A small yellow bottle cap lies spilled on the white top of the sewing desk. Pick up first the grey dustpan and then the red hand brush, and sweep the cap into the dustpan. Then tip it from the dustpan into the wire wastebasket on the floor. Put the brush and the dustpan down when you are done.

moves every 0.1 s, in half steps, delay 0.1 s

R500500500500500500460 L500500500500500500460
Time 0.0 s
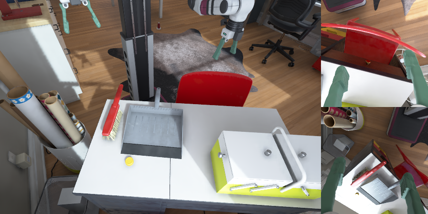C549 R431574408500600500587500549100e383487423 L583609425500600500587500549100e549566475

R504504497500504496460 L504502497499502497460
R510508494500510491460 L510506494496506494460
R518516487502518483500 L518512487496514487500
R527526478503530472460 L528518480493520479500
R531532471501540462500 L536520473490528470500
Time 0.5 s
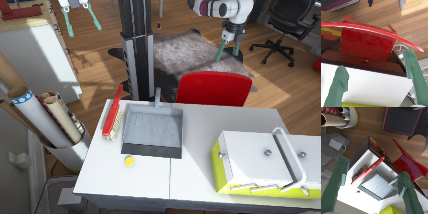C549 R435578405513599500593487536080e379496426 L587612422509599496591493540100e548566474

R531536464502546456500 L541520472492534462500
R533538461501550453500 L543518472493538461500
R532536458499552453500 L543514472493540461460
R529532461499552453500 L540510473496540460465
R526528462498552454500 L536510473496540460500
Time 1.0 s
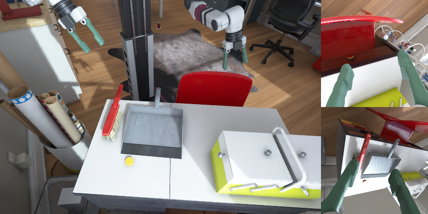C549 R443588394552584485584447491056e374521441 L598617414539590481592462508073e544567475

R524526461498554454500 L531508475498540461500
R524526461498554454500 L524504474498540461500
R523524463498554456500 L517504475499542462500
R522522462497554458500 L512502477499542462500
R522522462498556459500 L505498478499544462500
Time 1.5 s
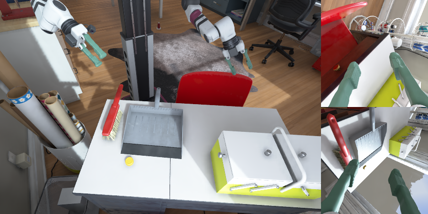C549 R449595383567557453541418459056e383548459 L604618407558572461569431476055e542570479

R522524462498556459500 L498498477501544462500
R522524462500558460500 L492498476502544465500
R522522462504558462500 L486496475504546466500
R522522462506558462500 L480494477504546466500
R523524460509560464500 L476494477504546466500
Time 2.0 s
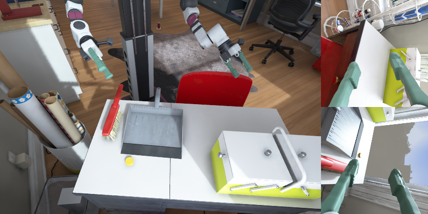C549 R455602373549535420481415451056e408568471 L601617400557553437526416453055e541572485

R521522463511556470500 L477494479504544471500
R517516471511546474500e590526503 L480494483504538475500
R517516475514540478500e586520499 L479494485505534478500
R520518474521542477500 L476492486505536476500
R525520472526546475500 L474492485506542474500
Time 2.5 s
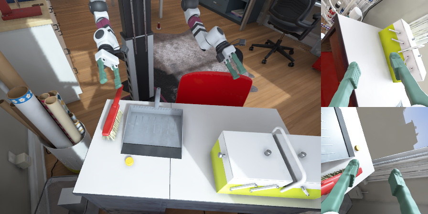C549 R461607364519538410440432458056e434576471 L595615395543543421485417446055e543573489

R531520475531546475500 L472492484507546472500
R535518480535544475500 L470492485508548471500
R539516486539538475500 L469492486510550471500
R540512491543534477500 L471490487510550471500
R544506498545532478500 L470490489512548472500
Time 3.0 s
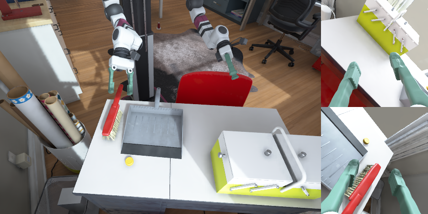C549 R471612359498566425412463470056e452577458 L586613392516542411440432457055e551573491

R549502505547530479500 L470488489512548472500
R555496515548530480500 L470488489512548472500
R561490522550530481500 L471490490514548471500
R565484531552530481500 L471488492514548471500
R570478540556530483500 L468488493516548472500
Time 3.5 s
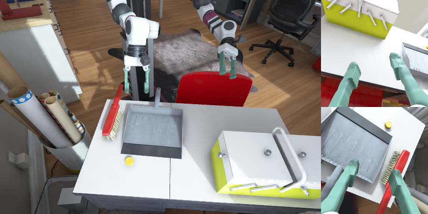C549 R487611364498593462401493488056e465571439 L577611389489553416411458485055e559569489

R565474544551528488500 L466488492517548471500
R557470542544526493500 L468486493517548471500
R545472536535520497500 L469484495516548472500
R528480525524512501500 L470484498518546473500
R512490515513506500500 L474484498518542473500
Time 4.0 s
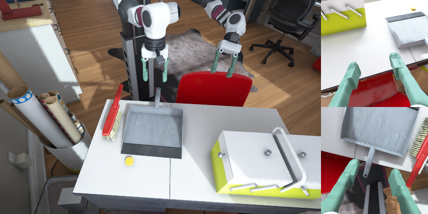C549 R502603374500600498400500507056e475562427 L569608388473571435404484523055e564564480

L480484499517536475500
L486486502513526482500
L490490502510518489500
L496494500505510494500
hold
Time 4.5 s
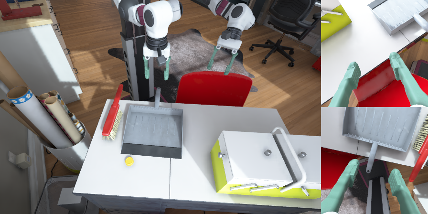C549 R502603374500600501400500508056e475562427 L565605388472582450410495543055e565560474

hold
hold
hold
R500502500 L499504502
R500514500e501514498 L500514500e500514500
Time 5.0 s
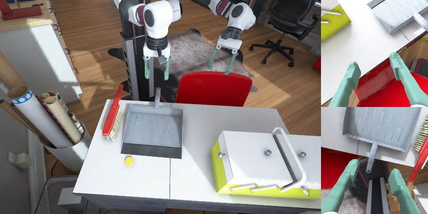C549 R502603374500600501400500508056e475562427 L565605388472582450410495543055e565560474

R500528500e501530498 L500528500e500530500
R500540500e500540500 L500540500e500540500
R500548500e500540500 L500548500e498540499
R500548500e499540502 L500548500e498538499
R500540500e500538500 L500542500e500538500
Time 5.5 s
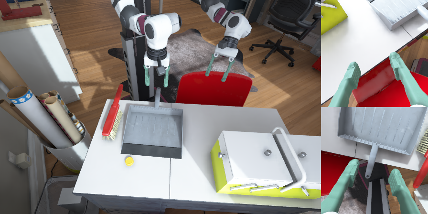C549 R502615374500600501400500508056e474572427 L565617388471582450410495543055e565570474

R499538502e500538500 L500538500e500538500
R499536502e501538498 L500534500e500538500
R500536500e501538498 L500534500e500538500
R500538500e501538498 L502540501e500538500
R500538500e501538498 L502538501e500538500
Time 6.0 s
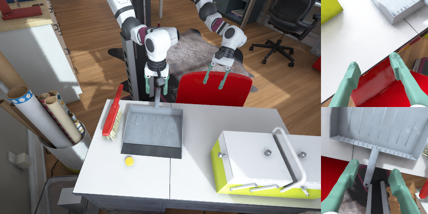C549 R502625374500600501400500508056e474582427 L565628388472582450410495543055e565580474

R500538500e501538498 L500536500e500538500
R500536500e501538498 L500536500e500538500
R500536500e501538498 L500536500e500538500
R500530500e501538498 L500530500e500538500
R500518500e502530496 L500520500e502532501
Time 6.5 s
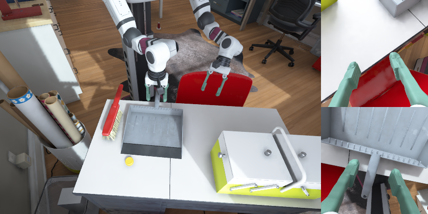C549 R502636374500600501400500508056e475593427 L565637388472582450410495543055e565591474

hold
hold
hold
L497500501
hold
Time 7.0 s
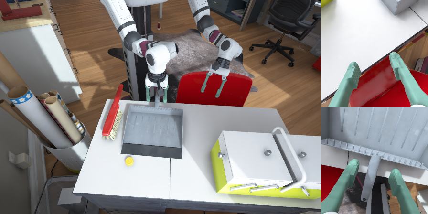C549 R502636374500600500400500508056e475595427 L565638388472582450410495543055e565593474

R500504500
R499508502502500501500
R499516502503500499486
R502524501503500499500
R501532503504500500500
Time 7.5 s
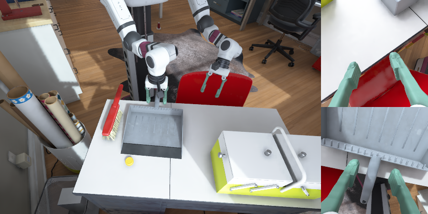C549 R502640375500600502400500508056e474595427 L565638388472582450410495543055e565593474

R499534502504500500500
R499530502504500500500
R499520502504500500500
R500512500
hold
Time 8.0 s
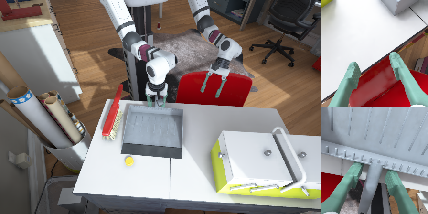C549 R502647375500600507400499508042e474595425 L565638388472582450410495543055e565593474

hold
R500500500501500498460
R500500500501500498460
R500500500500500500460
hold
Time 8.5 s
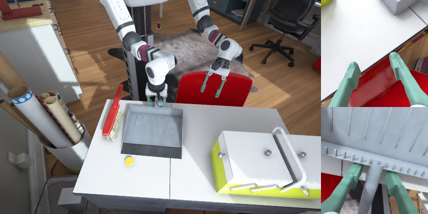C549 R502647375501600507400500508042e473595425 L565638388472582450410495543055e565593474

hold
R500500500500500500462
hold
hold
hold
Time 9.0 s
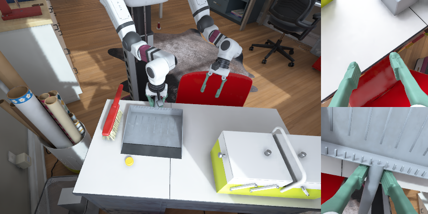C549 R502647375500600507400500508021e474595425 L565638388472582450410495543055e565593474

hold
hold
hold
hold
R504492497497502501500
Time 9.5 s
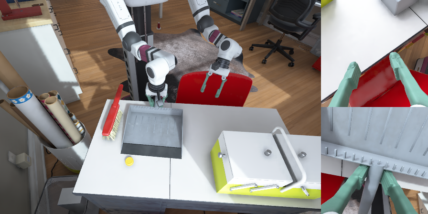C549 R502647375500600507400500508020e474595425 L565638388472582450410495543055e565593474

R510482494493504501500
R518464487486508502500
R523446480480512503500
R526430471476514503500
R525420463471514503500
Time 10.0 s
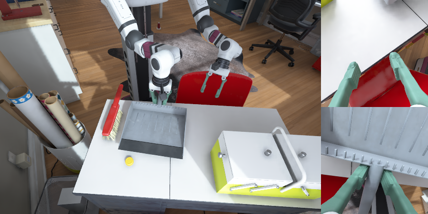C549 R507636370498600494402499518021e478592425 L565638388472582450410495543055e565593474

R519418458470516505500
R512418454470516507500
R512426459473518509500
R513434466477522506500
R516452477482528504500
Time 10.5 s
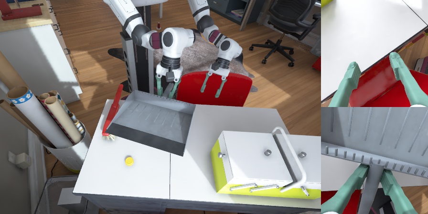C549 R511615359488595470407499536021e486584422 L565638388472582450410495543055e565593474

R520472488489532504500
R522500500496530500500
R526528511502528496500
R526552520511520492500
R527566527518510487500
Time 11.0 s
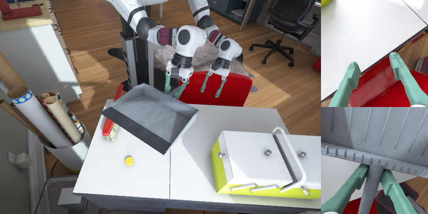C549 R518618359481595476420500560020e491577420 L565638388472582450410495543055e565593474

R524576532522504484500
R522580536522500482500
R518578536522500482500
R512570533520500483500
R507554526516500486500
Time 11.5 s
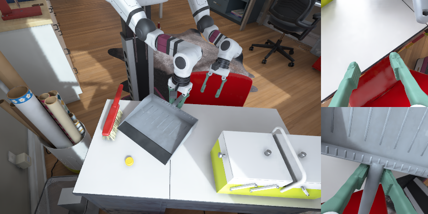C549 R524640369497600497421499562021e489579419 L565638388472582450410495543055e565593474

R503540520512500490500
R502526514507500495500
R502514510504500496500
R501508507
R499502502
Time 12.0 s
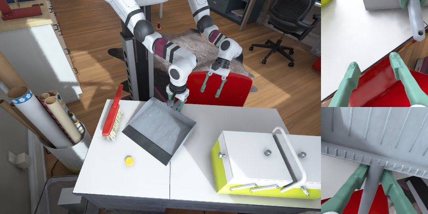C549 R524647372503600504421500562021e488579419 L565638388472582450410495543055e565593474

hold
hold
R497500501503500499521
hold
R500500500
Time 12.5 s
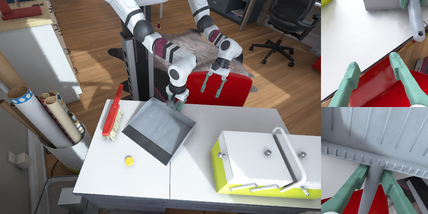C549 R524647372503600504421500561020e488580419 L565638388472582450410495543055e565593474

hold
hold
hold
hold
hold
